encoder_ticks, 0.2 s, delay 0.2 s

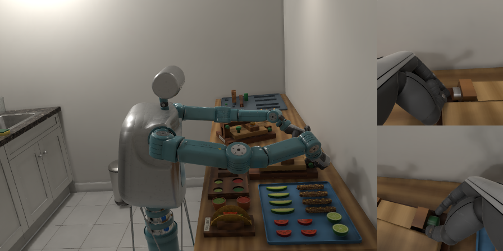R joints 90 23 -65 41 -87 64 -136, 719 -155 62, -18 75 -64, 89 -16 -44, 14, tips 15 27 124, 15 67 125, 6 44 75. L joints 88 12 -70 45 79 -42 46, 747 27 53, 0 -67 -74, -99 -8 7, 0, tips 21 -44 80, 18 -48 125, 6 -44 75. Torso joints 220. Base. Camera 228 -1480 734, -2 95 -31, 99 -2 -11
3072,2312,1312,2511,1058,2776,500,14,15,27,124,15,67,125,6,44,75,3050,2186,1248,2561,2950,1569,2575,0,21,-44,80,18,-48,125,6,-44,75,220,0,0,2048

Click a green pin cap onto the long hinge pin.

3057,2322,1309,2536,1055,2764,511,15,15,25,125,15,68,126,6,44,75,3050,2187,1248,2562,2950,1569,2575,0,22,-45,81,17,-48,124,6,-44,74,220,0,0,2048
